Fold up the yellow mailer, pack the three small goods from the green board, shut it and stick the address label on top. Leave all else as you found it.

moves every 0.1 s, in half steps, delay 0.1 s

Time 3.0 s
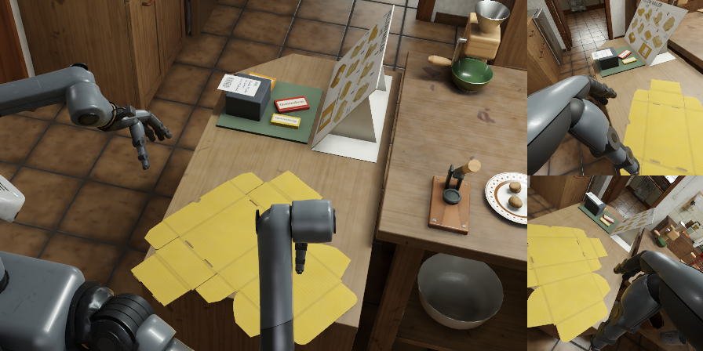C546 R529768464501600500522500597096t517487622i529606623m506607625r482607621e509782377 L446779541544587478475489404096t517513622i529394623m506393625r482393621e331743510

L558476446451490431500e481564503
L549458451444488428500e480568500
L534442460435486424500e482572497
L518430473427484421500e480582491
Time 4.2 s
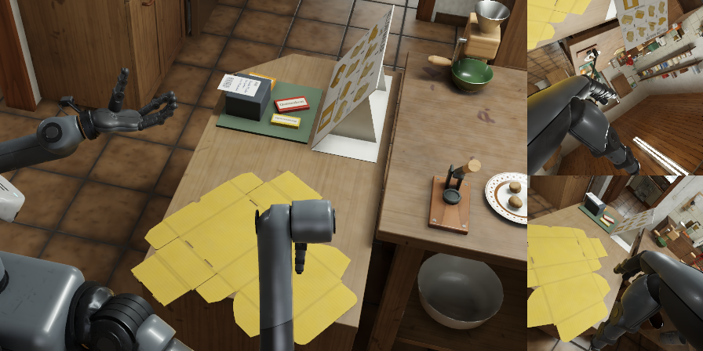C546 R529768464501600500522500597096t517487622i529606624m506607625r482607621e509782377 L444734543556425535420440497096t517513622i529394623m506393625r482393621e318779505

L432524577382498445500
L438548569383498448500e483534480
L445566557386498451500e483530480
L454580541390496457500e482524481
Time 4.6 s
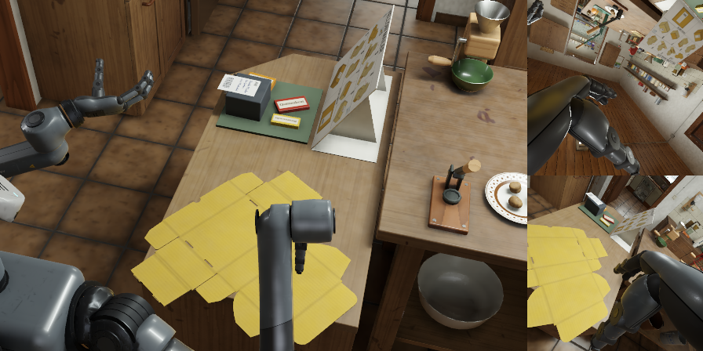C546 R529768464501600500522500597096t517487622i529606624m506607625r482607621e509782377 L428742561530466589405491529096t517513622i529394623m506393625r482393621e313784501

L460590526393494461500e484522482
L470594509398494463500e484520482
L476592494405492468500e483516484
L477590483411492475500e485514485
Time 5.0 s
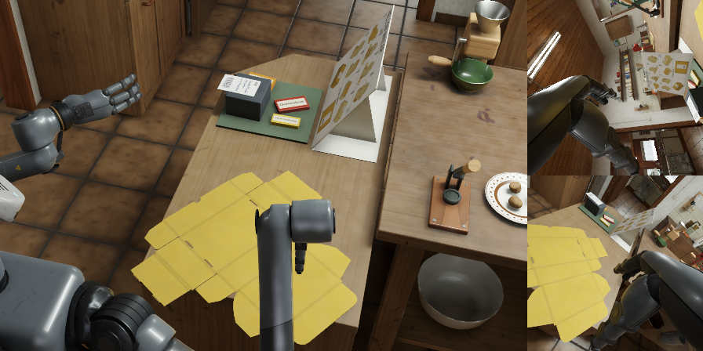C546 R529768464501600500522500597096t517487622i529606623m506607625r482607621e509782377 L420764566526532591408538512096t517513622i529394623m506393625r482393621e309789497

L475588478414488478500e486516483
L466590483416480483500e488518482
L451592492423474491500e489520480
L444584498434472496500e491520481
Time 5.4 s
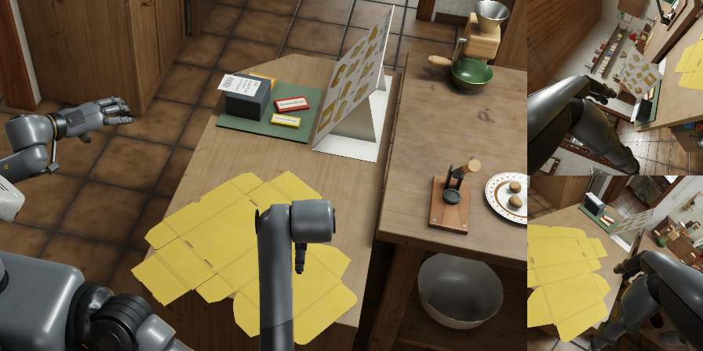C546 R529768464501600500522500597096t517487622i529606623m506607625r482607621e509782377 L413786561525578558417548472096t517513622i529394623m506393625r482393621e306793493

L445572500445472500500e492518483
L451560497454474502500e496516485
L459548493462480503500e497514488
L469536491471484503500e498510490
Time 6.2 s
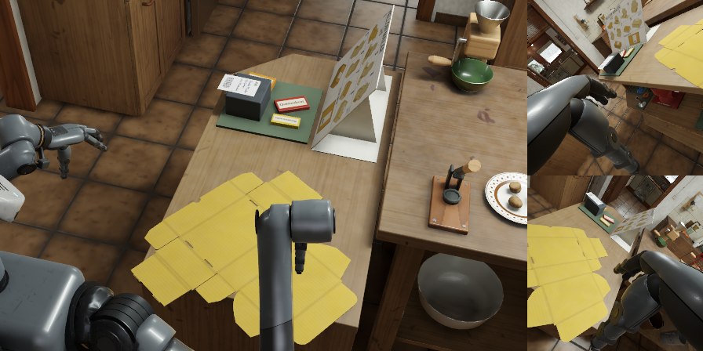C546 R529768464501600500522500597096t517487622i529606624m506607625r482607621e509782377 L397807557515598515431521431096t517513622i529394623m506393625r482393621e303799487

L502498501500500500500
hold
L500500500
B500500503
B500500511
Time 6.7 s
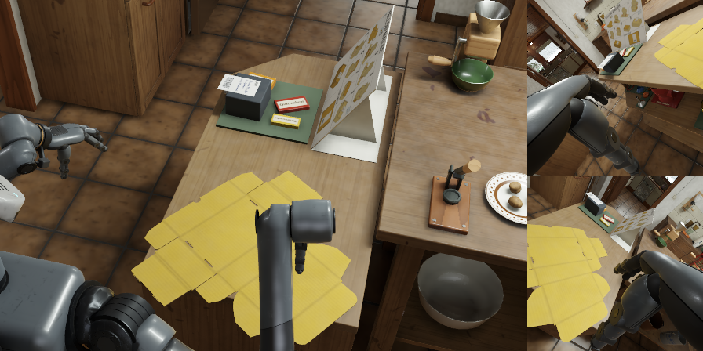C546 R529768464501600500522500597096t517487622i529606624m506607625r482607621e509782377 L397807557515598515431521431096t517513622i529394623m506393625r482393621e304799487

B500500524
L498500499 B500500537
R497498503 L496500500 B500500547
B500500555
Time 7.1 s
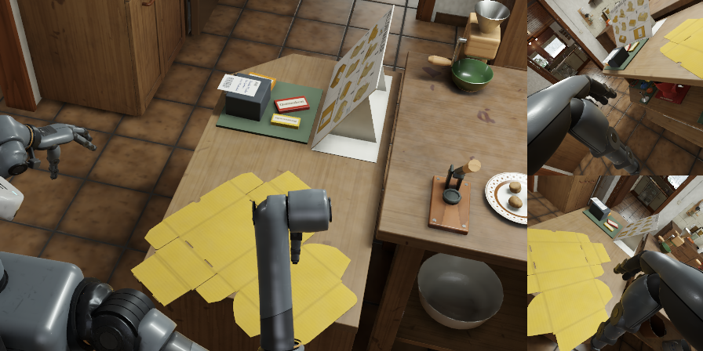C546 R525768472500600500516500599096t517487622i529606624m506607625r482607621e510782385 L388807557514598516435521427096t517513622i529394623m506393625r482393621e299799482

R499500502 B500500562
R499500502 B500500569
L498500499500498500500 B500500574
B500500578
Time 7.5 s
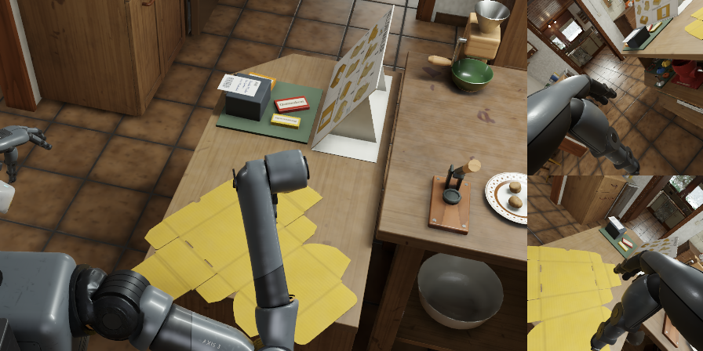C546 R513768493501600500501500600096t517487622i529606624m506607625r482607621e512782407 L364807555511598517447521418096t517513622i529394623m506393625r482393621e286799464

B500500579
B500500578
B500500576
B500500572
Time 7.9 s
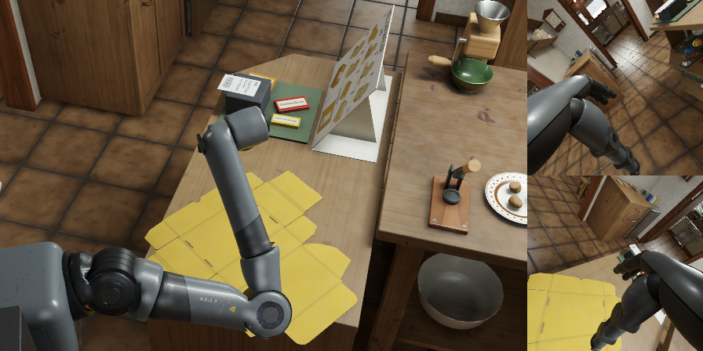C546 R489768519501600500478500597096t517487622i529606623m506607625r482607621e508782436 L330807545507598520468521407096t517513622i529394623m506393625r482393621e275799438

B500500567
B500500559
B500500550
R503500499 L502498501 B500500540
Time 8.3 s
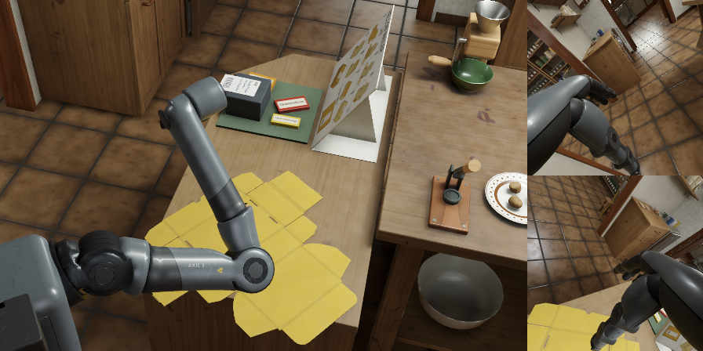C546 R463768538501600500458500591096t517487622i529606623m506607625r482607621e500782460 L302807529502598521489521403096t517513622i529394623m506393625r482393621e271799414

B500500530
L502500501 B500500519
R503500499 L502500501500502500500
L504500502 B503500499
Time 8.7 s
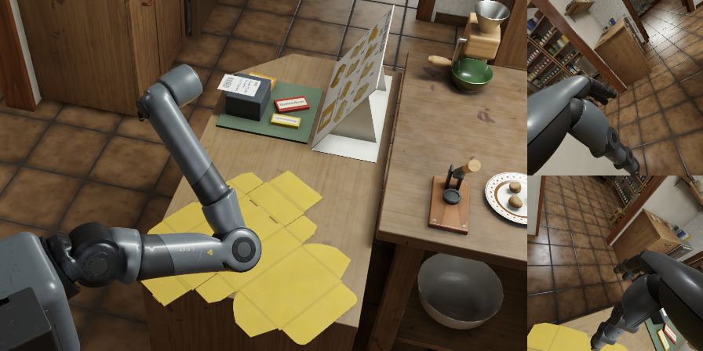C546 R447768545501600500447500585096t517487622i529606623m506607625r482607621e494782470 L288807518500598521500521402096t517513622i529394623m506393625r482393621e271799403

R503500499 B509500494
B515500492
B521500489
B528500487
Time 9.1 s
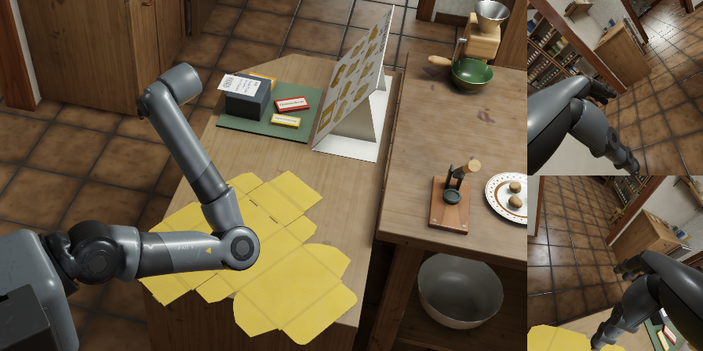C546 R447768547501600500448500585096t517487622i529606623m506607625r482607621e493782472 L288806522500598521499521402096t517513622i529394623m506393625r482393621e269799407

B534499484
B539499481
B543499480
R502502501 B549499479
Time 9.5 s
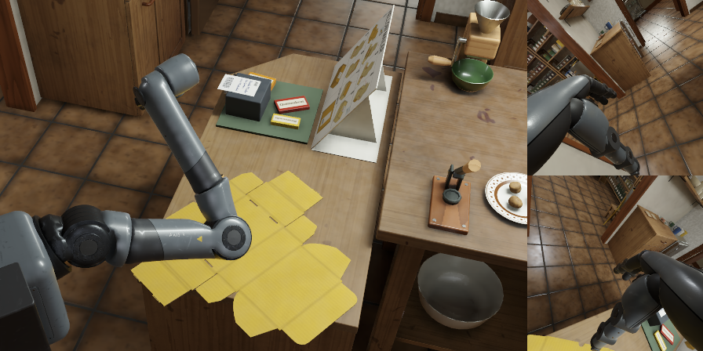C546 R446768557501600500452500588096t517487622i529606623m506607625r482607621e489782479 L286807539501598521494521402096t517513622i529394623m506393625r482393621e262799425

B554499476
B558499473
B561498471
L501500503 B564498469
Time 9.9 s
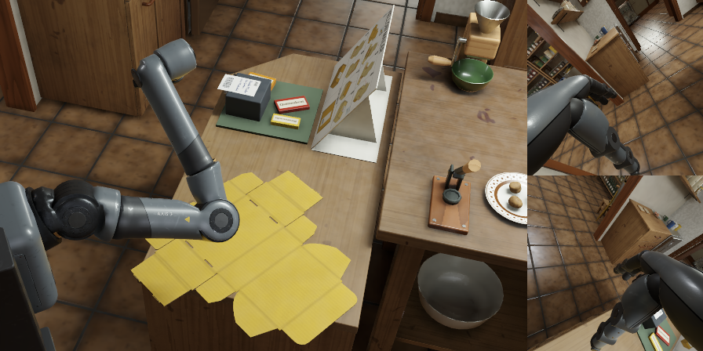C546 R445768572501600500459500591096t517487622i529606623m506607625r482607621e482783492 L284807566503598521487521403096t517513622i529394623m506393625r482393621e252799454

B567498469
B569498470
B571498468
B573498467
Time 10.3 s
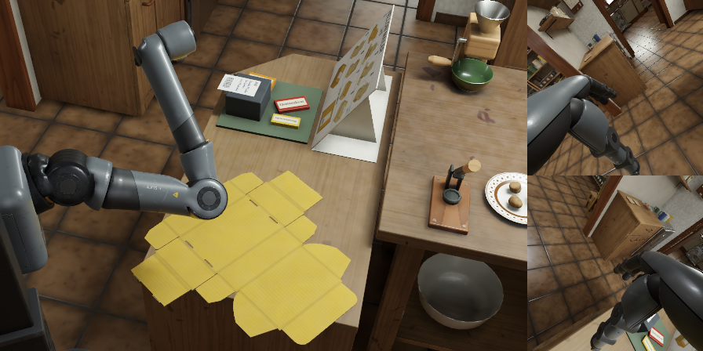C546 R447768591501600500467500595096t517487622i529606623m506607625r482607621e476782507 L286807601505598520478521405096t517513622i529394623m506393625r482393621e243799493

B574498466
B573497466
B572497466
B571498468
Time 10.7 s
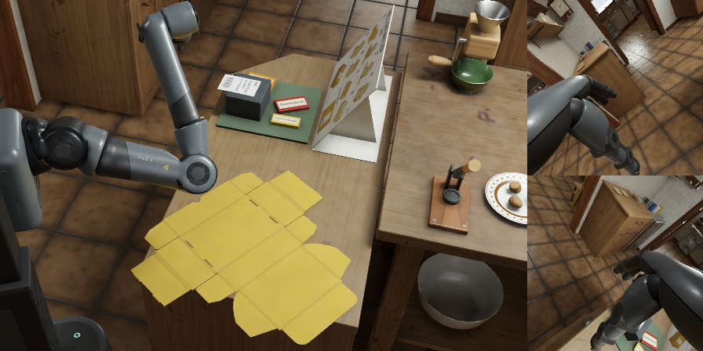C546 R450768613501600500477500597096t517487622i529606623m506607625r482607621e470782526 L291807639507598520468521408096t517513622i529394623m506393625r482393621e237799535

B570498471
B568498470
B565498469
B562498472
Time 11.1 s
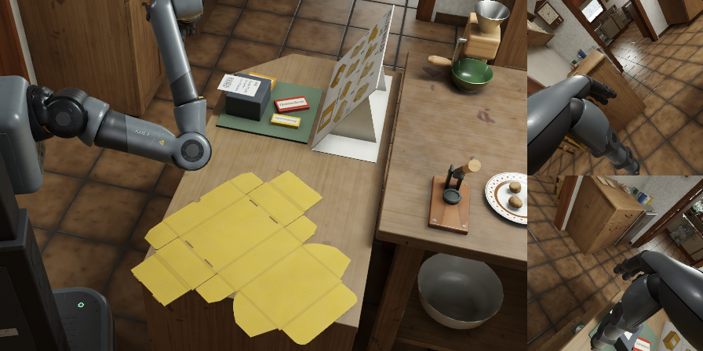C546 R455768632501600500487500599096t517487622i529606623m506607625r482607621e467782544 L299807674509598519459521411096t517513622i529394623m506393625r482393621e236799576

B558498474
B554498476
B550499478
B545499481
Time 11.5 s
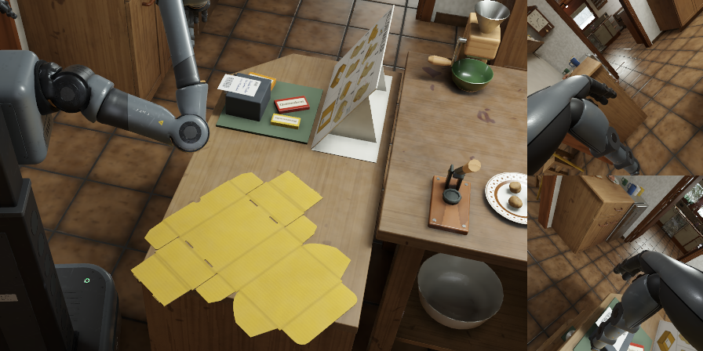C546 R461768648501600500496500600096t517487622i529606623m506607625r482607621e465782559 L310807703510598518452521415096t517513622i529394623m506393625r482393621e238799611

B540499482
R499498497 L499498497 B534499484
B528499488
B523499491
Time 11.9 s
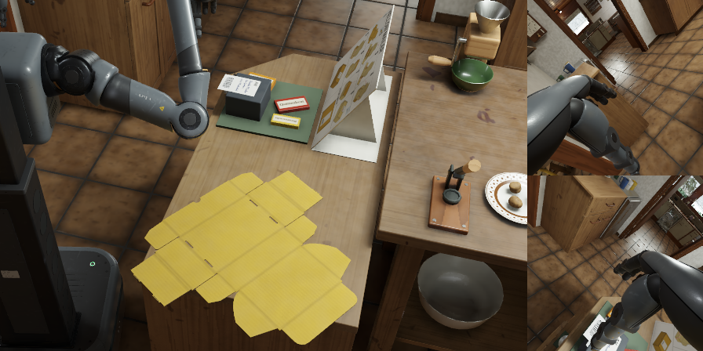C546 R466768658501600500501500600096t517487622i529606623m506607625r482607621e465782570 L317807721511598517447521418096t517513622i529394623m506393625r482393621e241799635

B517499493
B510500496
hold
B501500496
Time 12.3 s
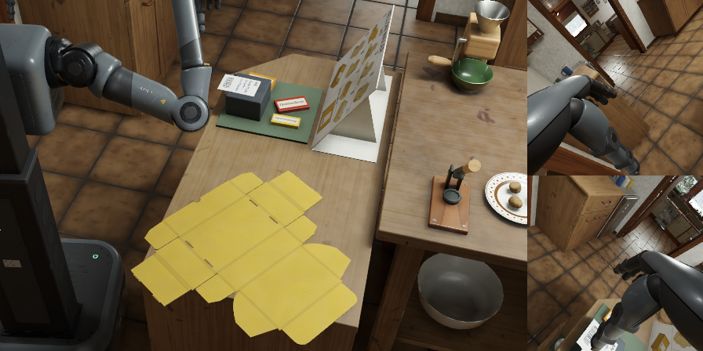C546 R468768665501600499503500600096t517487622i529606623m506607625r482607621e465782576 L321807731512598517445520419096t517513622i529394623m506393625r482393621e242799644

B500500490
B500500482
B501500475
B502500470
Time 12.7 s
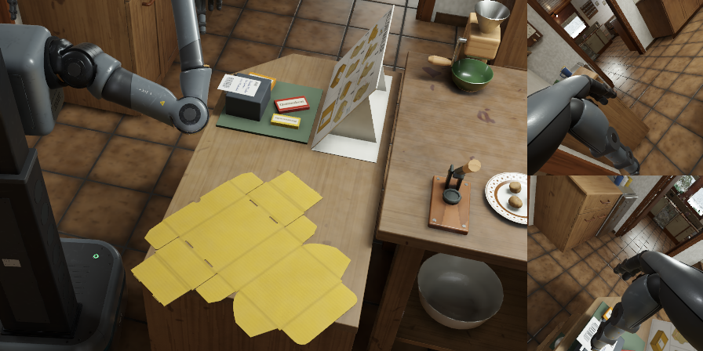C546 R469768662501600500505500600096t517487622i529606623m506607625r482607621e465782573 L324807731512598517444521420096t517513622i529394623m506393625r482393621e244799646

L503500499 B502500465
R501500498 B502499461
B502499455
B502499450
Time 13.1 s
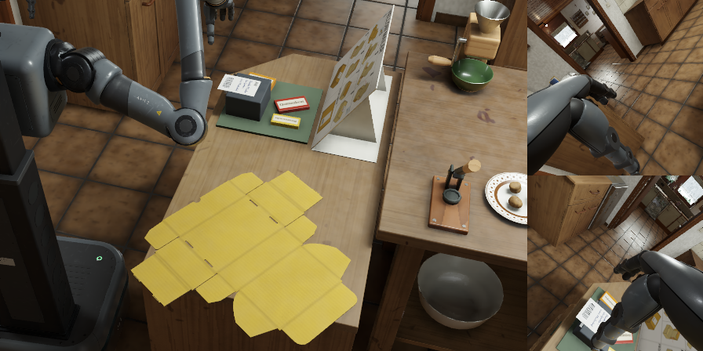C546 R476768651501600500514500599096t517487622i529606623m506607625r482607621e463782562 L338807733513598516437521425096t517513622i529394623m506393625r482393621e251799657

B503499446
R501500498 B503499441
L502500501 B503499437
B503499433
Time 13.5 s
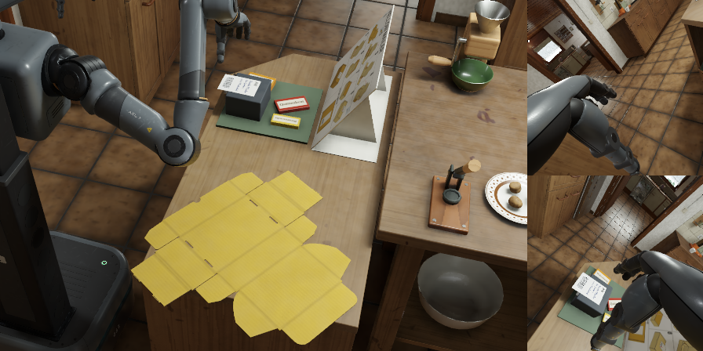C546 R486768631501600500529500596096t517487622i529606623m506607625r482607621e459783543 L361807733516598514426521436096t517513622i529394623m506393625r482393621e265799672

B503499429
B504499426
B504499423
B504499421
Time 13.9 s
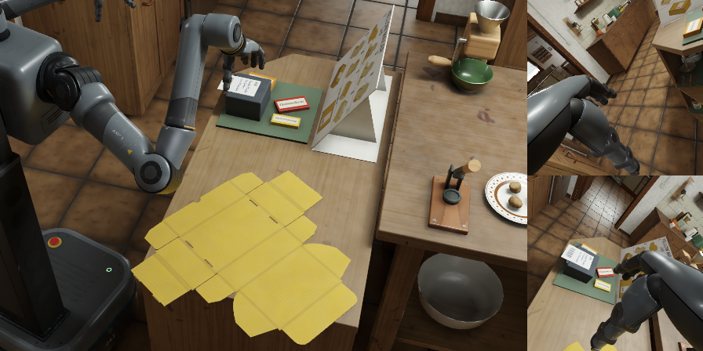C546 R494768597500600499551500586096t517487622i529606623m506607625r482607621e448783521 L397807726518598509413521455096t517513622i529394623m506393625r482393621e287799688

R499500497 B504499419
B504499417
B503499416
B503499416
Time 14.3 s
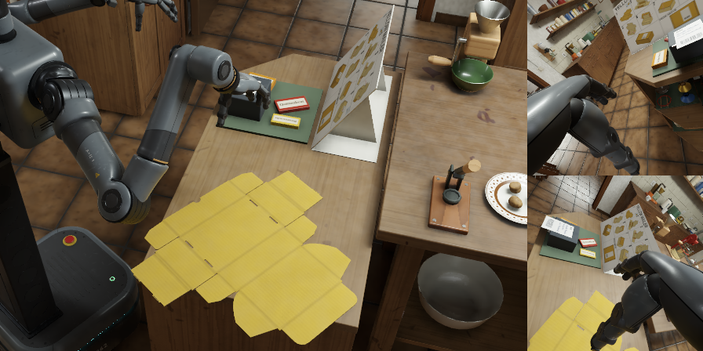C546 R494768561500600499571500571096t517487622i529606623m506607625r482607621e431783498 L432807710520598505405521478096t517513622i529394623m506393625r482393621e316799701

B504499415
B504499416
L501500498 B504499417
B504499418
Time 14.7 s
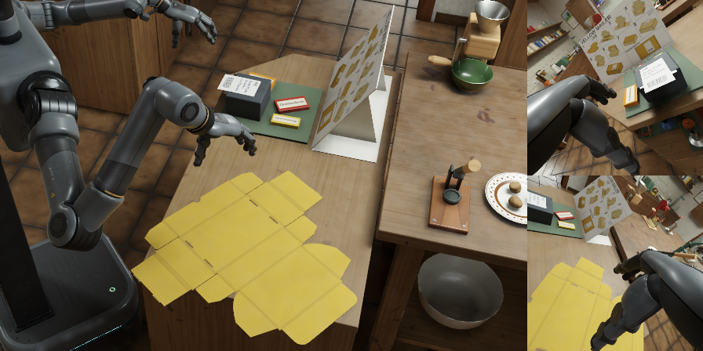C546 R484768525500600499586500550096t517487622i529606623m506607625r482607621e407783481 L462807684521598499402521503096t517513622i529394623m506393625r482393621e347799705

B504499419
B503499422
L499500502 B503499424
B503498427
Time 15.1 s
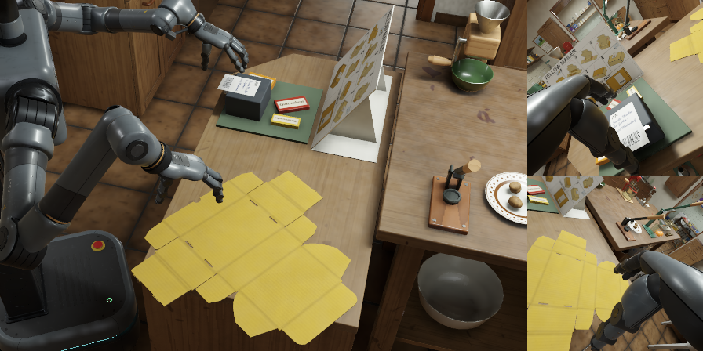C546 R466768494500600499596500528096t517487622i529606623m506607625r482607621e381783470 L484807653520598494406521527096t517513622i529394623m506393625r482393621e378799702

B503498430
R502500501 B503498434
B502498438
B502498443
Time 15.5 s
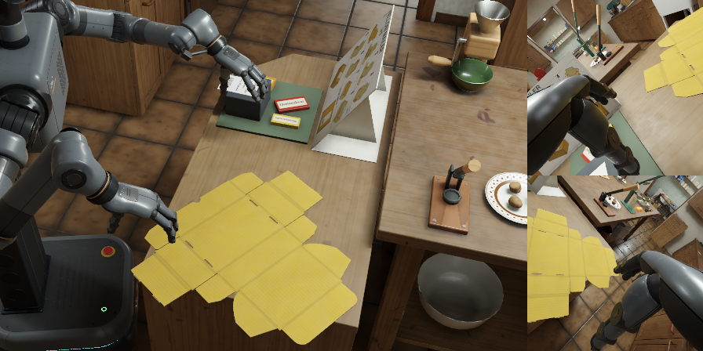C546 R445768471500600499600500506096t517487622i529606623m506607625r482607621e356783466 L497807623518598490414521547096t517513622i529394623m506393625r482393621e404799693

R499498502 B502498448
L499500502 B502498452
B501498458
B501498463
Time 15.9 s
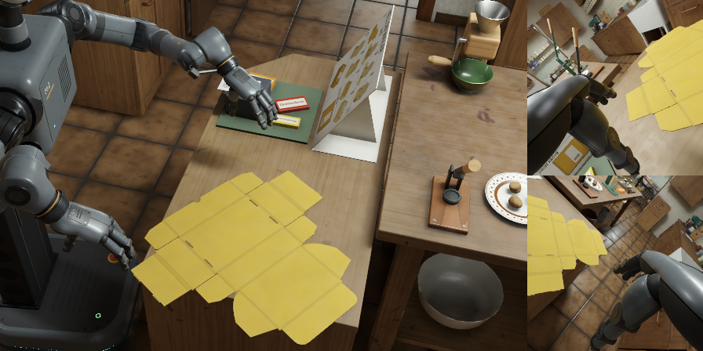C546 R428768458500600499600500492096t517487622i529606623m506607625r482607621e338783466 L502807601517598488422521559096t517513622i529394623m506393625r482393621e421799683

L499498502 B501498469
B500498474
R502500501 B500498481
L499500502 B500498486
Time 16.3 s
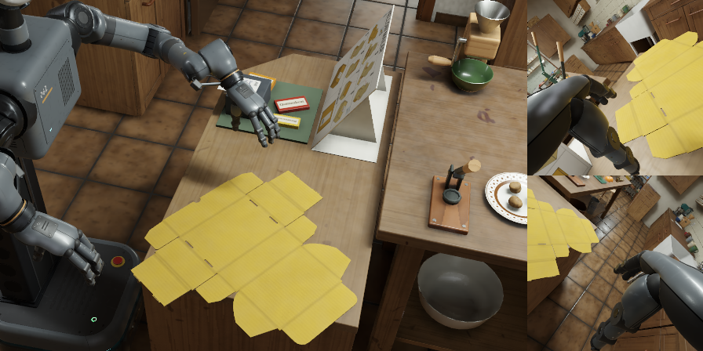C546 R415768451500600499598500481096t517487622i529606623m506607625r482607621e327783468 L503807585515598486428521567096t517513622i529394623m506393625r482393621e431799676

R502500501 L500500504 B500498492
hold
hold
hold
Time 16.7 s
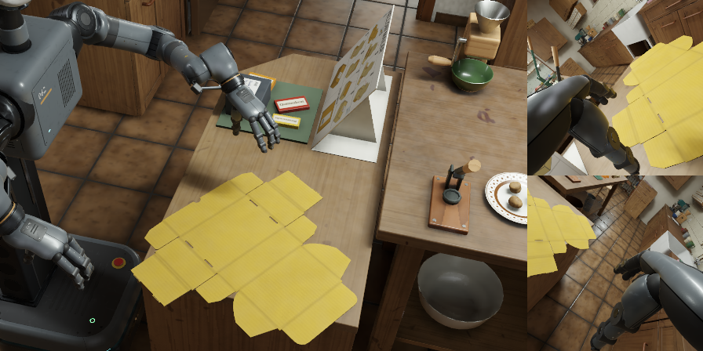C546 R410768448500600499598500478096t517487622i529606623m506607625r482607621e324782468 L503807580515598485431521569096t517513622i529394623m506393625r482393621e433799674

Lt505497501i500498499 B500500500
Lt534477502i501491496m500492499r500497499
Lt557447490i503475486m500480496r499488495
Lt552421469i504466476m500466486r498476488
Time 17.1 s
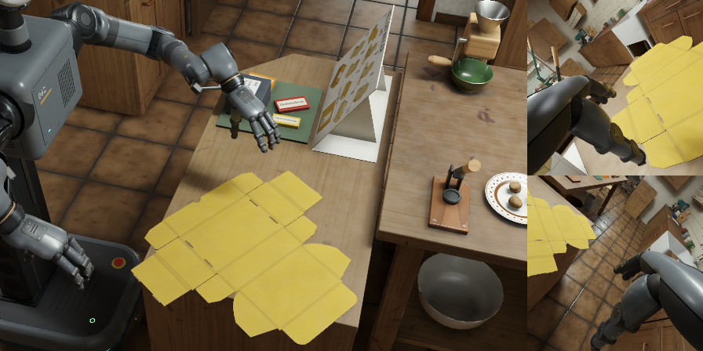C546 R410768448500600499598500478096t517487622i529606623m506607625r482607621e324782468 L503807580515598485431521569095t539500624i530390622m506388624r482391620e433799674

Lt515413454i503474478m500470484r497474484
Lt487436463i502486486m500481487r498477482
Li501496494m500490491
Lm500493493r499493493
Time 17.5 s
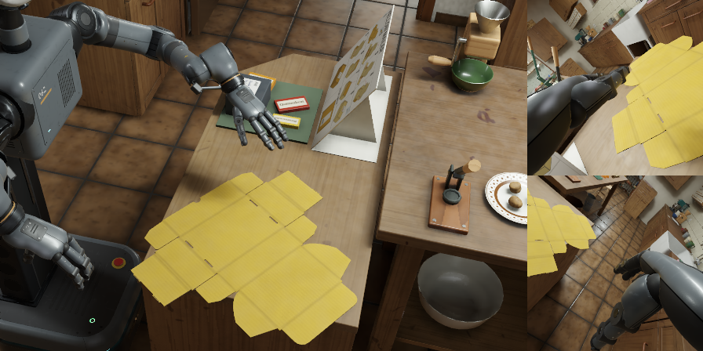C546 R410768448500600499598500478096t517487622i529606623m506607625r482607621e324782468 L503807580515598485431521569033t571406578i533359599m506353608r479360601e433799674

Lt491494498i500500499m500495495
Rt505503501i500503499 Li500500499
Rt534523502i501509496m500508499r500503499 Li500500499
Rt557553490i503524486m500520496r499512495 Lt499499499i500496495
